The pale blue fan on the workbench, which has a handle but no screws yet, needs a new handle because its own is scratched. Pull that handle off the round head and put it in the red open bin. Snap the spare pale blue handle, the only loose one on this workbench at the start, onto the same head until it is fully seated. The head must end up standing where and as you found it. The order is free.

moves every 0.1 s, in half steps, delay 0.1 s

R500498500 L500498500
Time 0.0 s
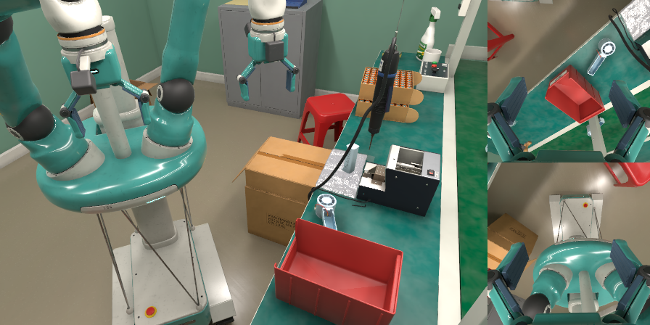C537 R443566368500600500405500470096e384526403 L513577415500600500595500530096e475518477

R503506497500502494500 L504508501500488500500
R509520490502502482500 L513526500502470499500
R513534483503504471500 L521544499502452499500
R517544477504504464500 L528556496504438499500
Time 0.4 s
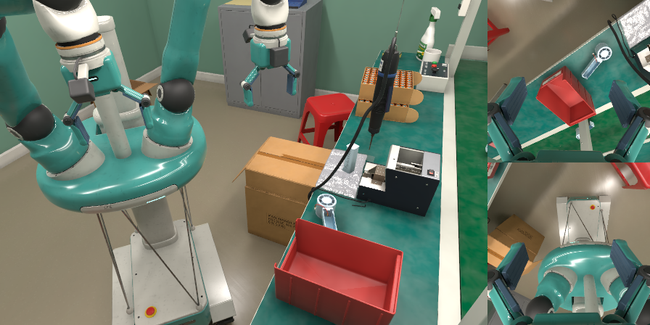C537 R445571365512599501405512472096e378525402 L515583415500600501587499549096e476518475

R518548474505504460500 L531560498504432499500
R520550474504506458500 L531562498503430497500
R521548476504506458500 L531560498503430497500
R519546476505504460500 L531560498502432495500
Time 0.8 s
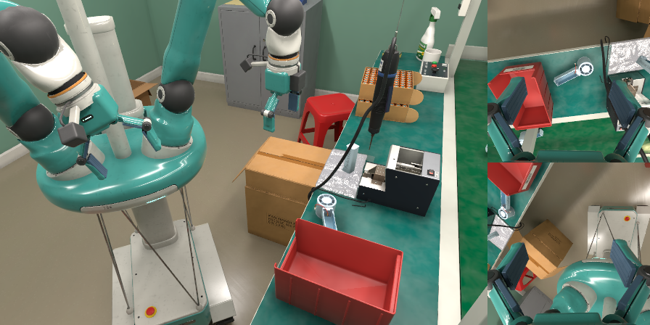C537 R450582360541591504412540476096e368523399 L522597414500600504550497587096e482520468

R521548476507504459500 L531562498502432495500
R521548476507504459500 L530562496502430495500
R521548476507504459500 L530560496502430495500
R523548475507504459494 L531560498502432495500
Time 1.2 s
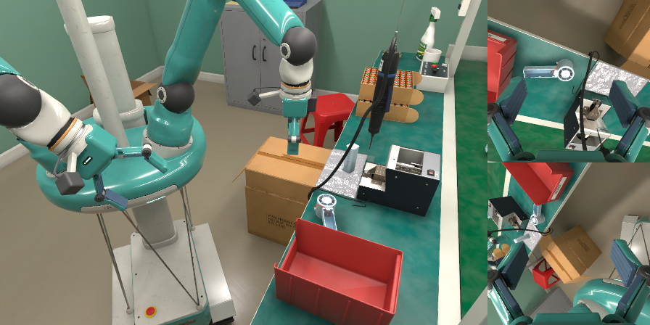C537 R455593355566575508427566482096e364526394 L529611413500600507499493600096e488524461

R523548475507506459500 L531558498502432493500
R524546477507504459491 L531556498504430492500
R524546479507504459500 L530556496504430492500
R526546478507504459496 L532556495502430493490
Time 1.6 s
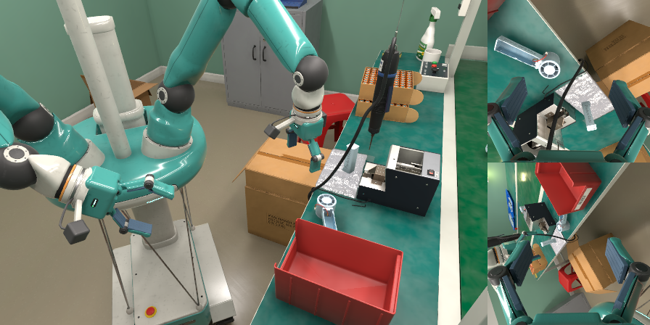C537 R460604350585552509449585488087e365534384 L536624412501600510449492585096e496529454

R527546475507502459500 L536558494501432491500
R525546476507502459496 L540560492503432490482
R526544478509502459500 L541560490503432490500
R526544478509502459500 L542558492503430490489
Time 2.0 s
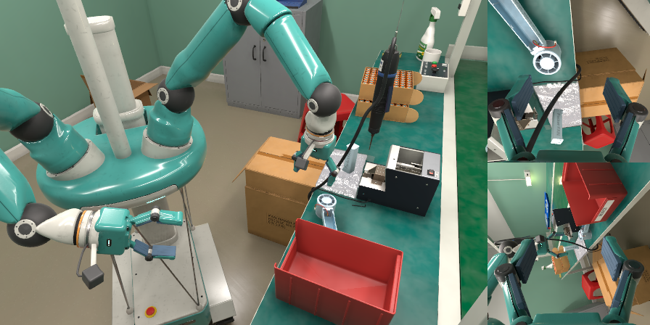C537 R466615344597524510477597495079e371549371 L544638411501599512412495548078e505538447

R520540480506502464500 L537550491501436491500
R516534484506502468500 L531540491501448491500
R512520492505502479500 L520524495500466494500
R504506499501500491497
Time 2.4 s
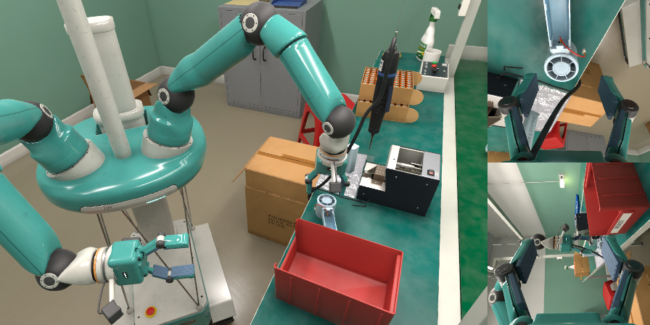C537 R470623341600501509499600500079e377565363 L551648409501599514401499510073e511547442

R499496503499500498500 L501498502499498498500
R499496503 L499496503
hold
hold
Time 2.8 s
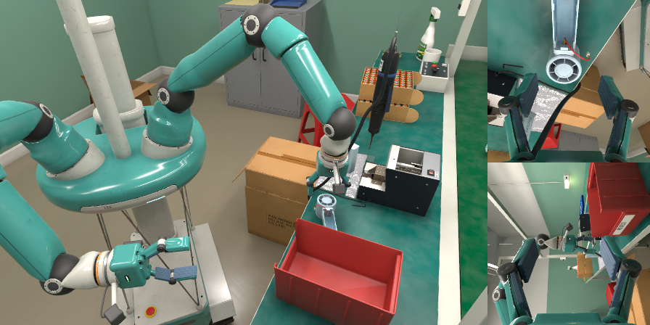C537 R470623341600500509500600500076e377566363 L551648409501599514400500509073e511547442

hold
hold
hold
hold
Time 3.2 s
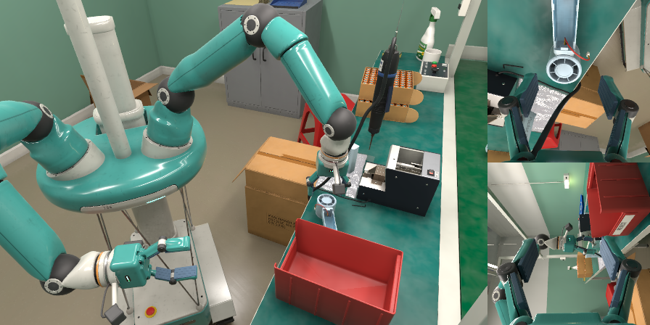C537 R470623341600500509500600500076e377566363 L551648409501599514400500510073e511547442

R501494502 L499494503
hold
hold
L500498500
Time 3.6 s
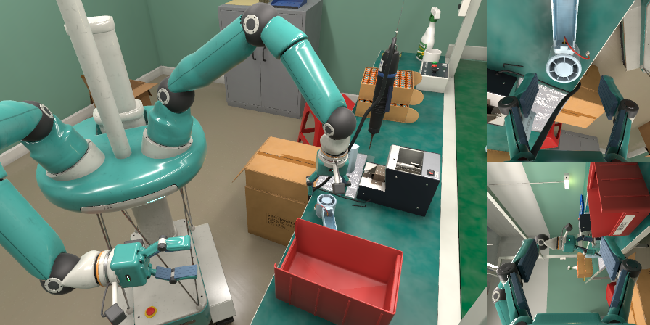C537 R470622341600500509500600500076e377566363 L551647409501599514400500510073e510546443

hold
L501504504
L510532509
L516558516
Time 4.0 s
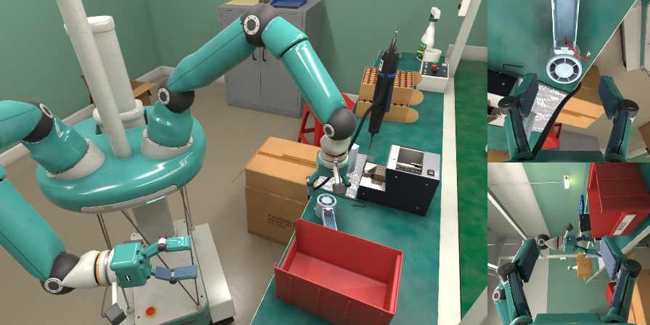C537 R470622341600500509500600500076e377566363 L552650410501599514400500510073e512548442

R500498500 L512564515
L504552511500500500460
L500528506500500500460
L501506502499500498460
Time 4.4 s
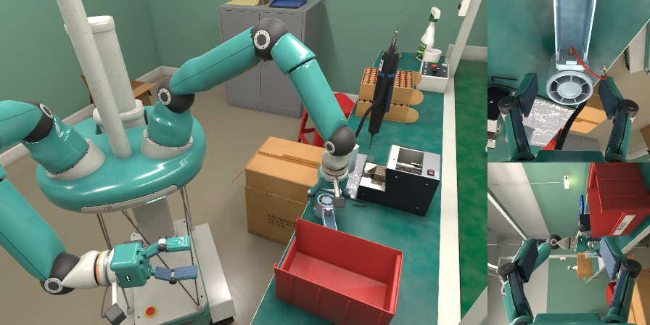C537 R470622341600500509500600500076e377566363 L554662412501599514400500510068e516555441

L500496500499500498460
L498496501500500500460
L498498501500500500490
R501498502 L498492501500500500490
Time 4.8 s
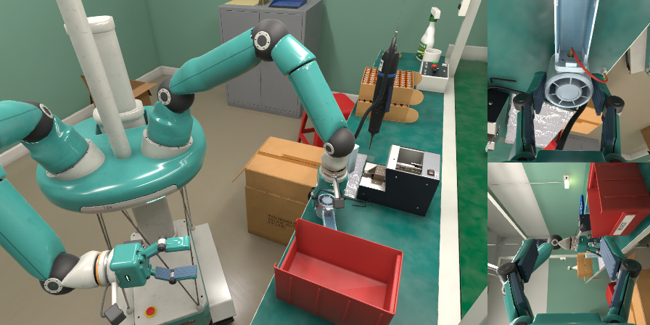C537 R470622341600500509500600500076e377566363 L554662412501599514400500510053e516555441

R505498502 L491468503500500500490
R510496503 L482446504498504501500
R511496502 L479432501498524505500
R511498502 L480432498499544509500
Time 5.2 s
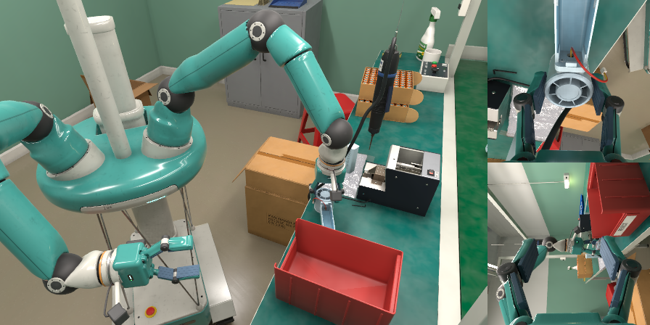C537 R472622341600500509500600500076e378566363 L551652412501599513402499517053e512547444

R511498502 L482436496500558511500
R511498502 L480442492498566511500
R511498502 L480442492496570512500
R511496502 L482444491495570510500
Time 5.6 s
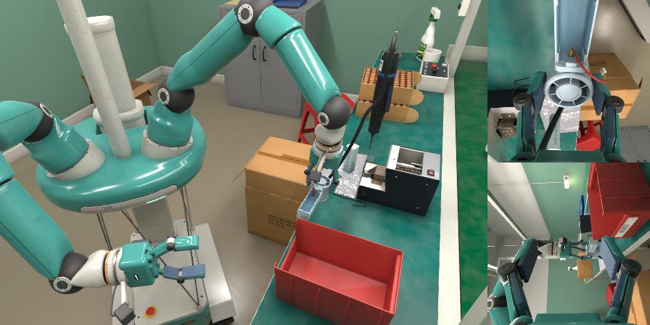C537 R475622341600500509500600500076e380567363 L546639411499599511421493561053e506540447

R511496502 L483446489495570510500
R511498502 L483452487497572510500
R511498502 L481456481497572510500
R511496502 L481462475494570508500
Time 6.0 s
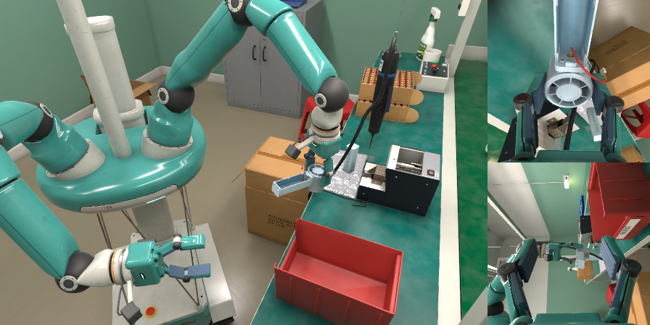C537 R478622341600500509500600500076e382567364 L542628406498600509471491595053e502535449

R511496502 L479468469494570508500
R511498502 L477474464494570508500
R511498502 L476480457494570508500
R511498502 L475488454494570506500
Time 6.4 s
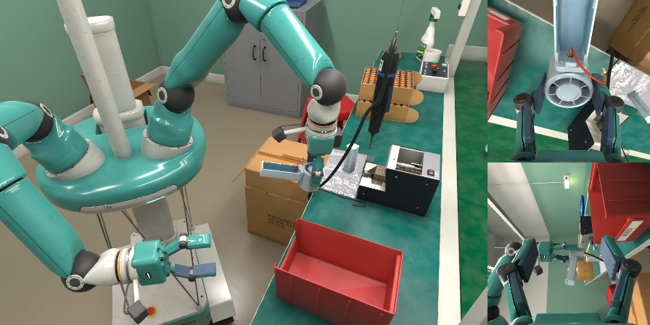C537 R480622342600500509500600500076e384568364 L538624399496600506518494598053e500534446

R511498502 L474492450492570507500
R511496502 L473492448492572507500
R511496502 L476492449491572505500
R510498503 L476492449491570505500
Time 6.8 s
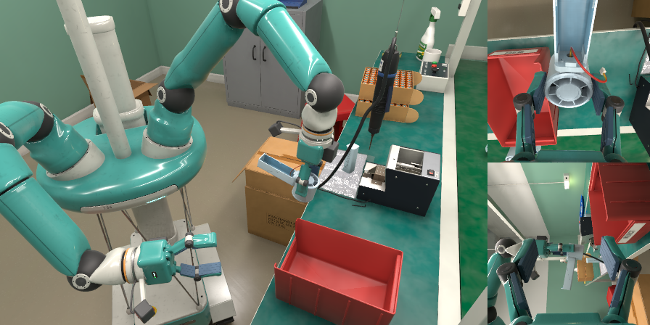C537 R483622342600500509500600500076e386568365 L532622386494600503571502570053e499536441

R511498502 L475492447491570503500
R511496502 L473494448491570503500
R511496502 L476492449491570503500
R511498502 L476492449491570503500
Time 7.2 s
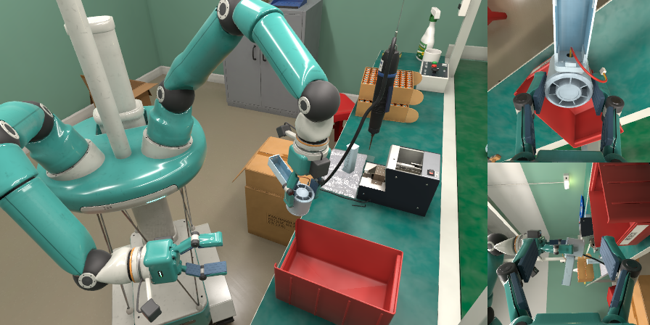C537 R485622342600500509500600500076e387569366 L527621376492600501595507530053e498538434

R511498502 L473492448491570503500
R511496502 L473494448490570501500
R511496502 L475492447490570501500
R511498502 L476492449490570501500
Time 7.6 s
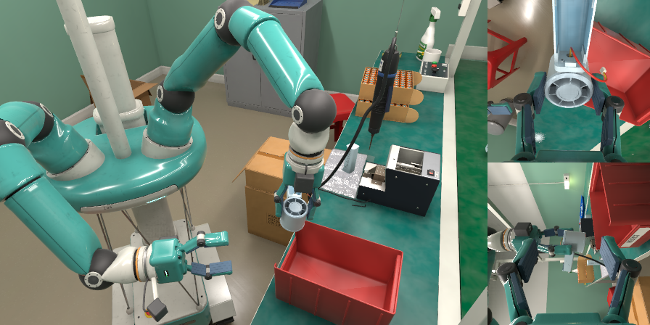C537 R488622342600500509500600500076e389570366 L521620364490600498597509477053e497542427

R511498502 L476492449489572500500
R510498503 L473492448487572500500
R510496503 L474492450487570500500
R511496502 L476492451487566500500
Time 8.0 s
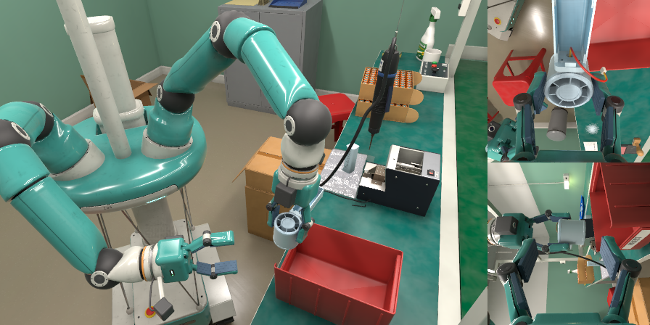C537 R490622343600500509500600500076e391571367 L516619352488599496571505429053e494546419

R511496502 L479494459489558500500
R511498502 L482494468491546499500
L490494482496524499500
hold
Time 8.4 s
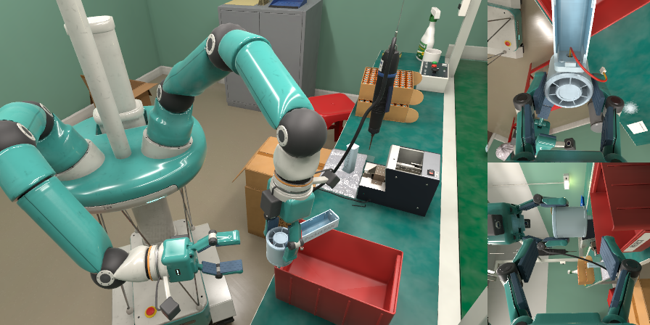C537 R493622343600500509500600500076e393572367 L513619345487599494543500410053e493550414

hold
hold
hold
L501498502
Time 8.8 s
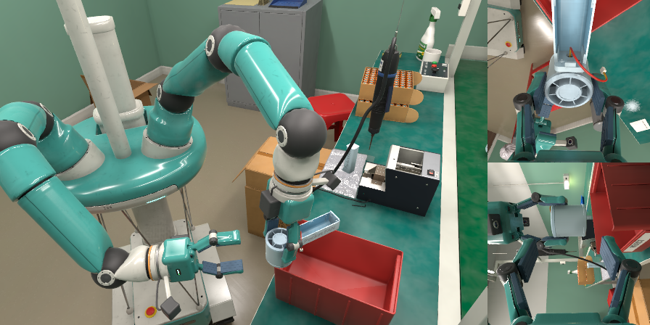C537 R492622343600500509500600500076e393572367 L513619345487599494543500410053e493550414

R505496502
R532494506
R560496508501500502500
R571496509
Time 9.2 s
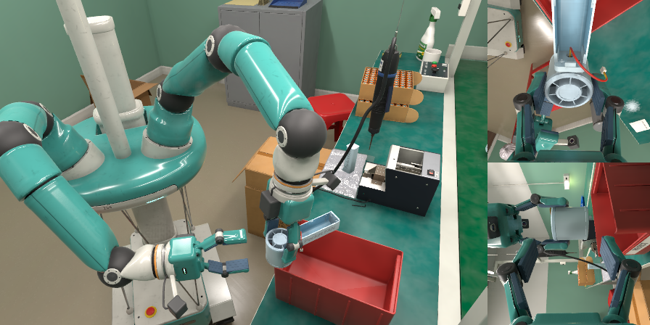C537 R499622344600500510500600500076e397574369 L513619345487599494544500410053e493550414

R567496508 L501496502500502500500
R556496508500500500500
R545498507 L498496501
R525498504
